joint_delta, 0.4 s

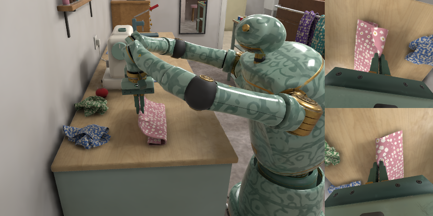R joints 126 21 -81 75 149 -135 17, 642 -114 238, -5 0 -100, -100 2 5, 5. L joints 132 9 -91 65 149 -124 9, 644 38 238, -4 0 -100, 100 -3 -4, 5. Torso joints 65. Base. Camera 622 902 686, -6 -89 -46, -100 7 0

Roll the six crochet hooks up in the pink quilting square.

R502497502491496498496499 L502494501485503494495499 B500500500
